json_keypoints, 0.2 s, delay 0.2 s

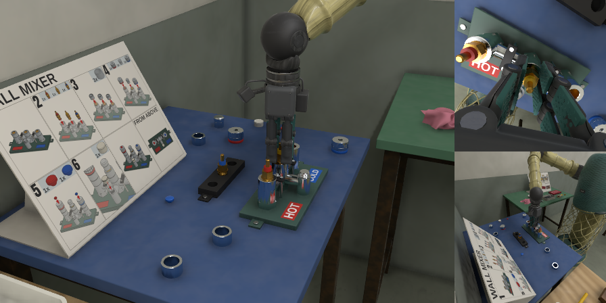R 763 97 945, 0 0 -100, 37 -93 0, 19. Camera 335 876 1390, 52 -73 -45, -82 -58 -1
{"arm": {"points": [763.0, 97.0, 1065.2, 755.4, 115.5, 945.3, 769.6, 79.2, 945.1]}}

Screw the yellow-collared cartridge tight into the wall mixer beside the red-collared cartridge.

{"arm": {"points": [761.7, 98.0, 1064.9, 764.6, 106.5, 944.8, 758.0, 87.4, 945.0]}}
